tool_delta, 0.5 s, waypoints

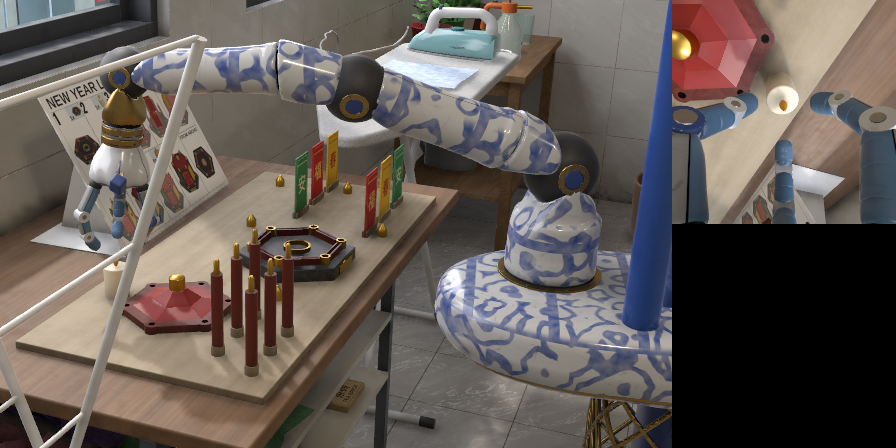R -314 562 1370, -10 99 -2, -93 -9 35, 52, tips 0 -34 147, 30 17 147, -29 17 147. Base. Camera 671, 1 36 93, 100 -3 0

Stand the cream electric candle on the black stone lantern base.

R497503531500500500493t500504500i496498500m504498500 B500500500
